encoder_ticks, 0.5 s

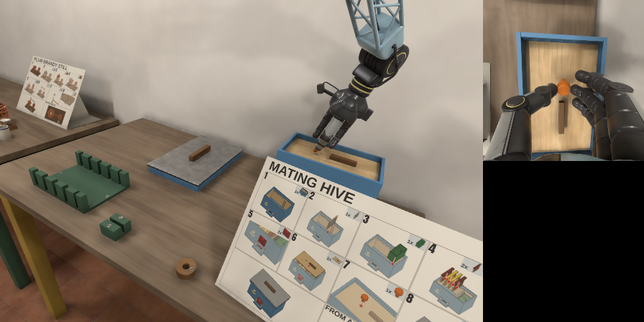R joints 70 92 39 41 -29 60 -27, 590 -677 207, 17 24 -96, 91 -41 6, 22, tips 0 -23 176, 30 29 178, 0 23 180, -30 29 178. Torso joints 893. Base. Camera -165 -458 514, 87 3 -49, 10 -99 11
2843,3099,2492,2518,1720,2732,1740,22,0,-23,176,30,29,178,0,23,180,-30,29,178,893,0,0,2048

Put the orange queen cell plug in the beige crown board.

2838,3140,2514,2433,1742,2785,1692,7,0,-13,172,30,30,178,0,6,174,-30,30,178,893,0,0,2048
